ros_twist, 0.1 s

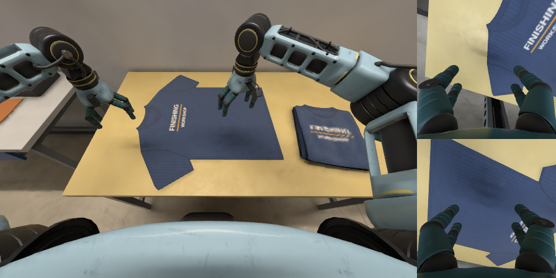R 499 -101 207, 0 0 -100, -37 93 0, 93, tips 19 -54 131, 19 55 131, -19 55 131, -19 -55 131. L 451 327 200, 0 0 -100, 38 -93 0, 92, tips 19 53 131, 19 -55 131, -19 -55 131, -19 55 131. Base. Head 0 57. Camera 124 1 570, 54 0 -84, 0 -100 0

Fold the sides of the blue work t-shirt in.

right_twist: {linear: {x: -0.009, y: -0.149, z: -0.060}, angular: {x: 0.01, y: -0.02, z: 0.59}}
right_gripper: {position: 0.086}
right_thumb: {thumb_x: 0.000, thumb_y: 0.012, thumb_z: 0.001}
right_index: {index_x: 0.000, index_y: -0.010, index_z: -0.001}
right_middle: {middle_x: 0.000, middle_y: -0.009, middle_z: -0.001}
right_ring: {ring_x: 0.000, ring_y: 0.010, ring_z: -0.001}
left_twist: {linear: {x: 0.025, y: -0.029, z: -0.059}, angular: {x: -0.01, y: 0.00, z: 0.56}}
left_gripper: {position: 0.062}
left_thumb: {thumb_x: 0.000, thumb_y: -0.016, thumb_z: -0.005}
left_index: {index_x: 0.000, index_y: 0.000, index_z: 0.000}
left_middle: {middle_x: 0.000, middle_y: 0.000, middle_z: 0.000}
left_ring: {ring_x: 0.000, ring_y: 0.000, ring_z: 0.000}
cmd_vel: {linear: {x: 0.000, y: 0.000}, angular: {z: 0.00}}
head: {pan: 0.00, tilt: 0.00}
